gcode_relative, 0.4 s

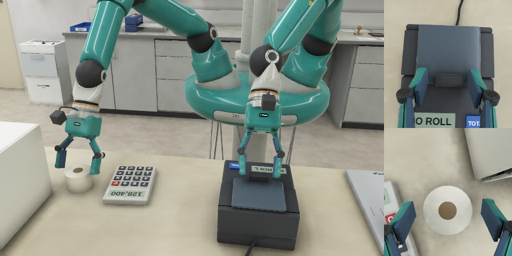R 620 -427 49, 44 -7 -89, -17 -98 -1, 86. L 671 1 118, 57 0 -82, 0 -100 0, 54. Camera 1295 -41 491, -90 -14 -41, -15 99 0

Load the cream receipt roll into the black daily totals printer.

T1 G91 G1 X-0.2 Y-0.2 Z0.3 A0.0 B0.0 C0.0 S59.0
T2 G91 G1 X0.0 Y-0.2 Z-0.5 A0.0 B0.0 C0.0 S37.2
